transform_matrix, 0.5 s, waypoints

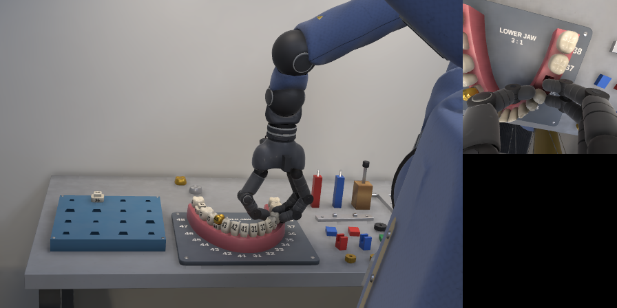R 405 -596 849, 1 0 -100, -82 -58 -1, 12, tips 0 -19 159, 15 13 159, -15 18 160. Base. Camera 94 777 1420, 27 -92 -30, -95 -31 7
matrix: 0.579 -0.815 0.011 0.405 -0.815 -0.579 0.000 -0.596 0.006 -0.009 -1.000 0.849; gripper: 0.012; thumb: 0.000 -0.019 0.159; index: 0.015 0.013 0.159; middle: -0.015 0.018 0.160
base: 0.000 0.000 0.000

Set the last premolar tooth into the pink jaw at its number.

matrix: 0.579 -0.815 0.012 0.404 -0.815 -0.579 0.000 -0.596 0.007 -0.009 -1.000 0.845; gripper: 0.010; thumb: 0.000 -0.018 0.159; index: 0.015 0.014 0.159; middle: -0.015 0.017 0.160
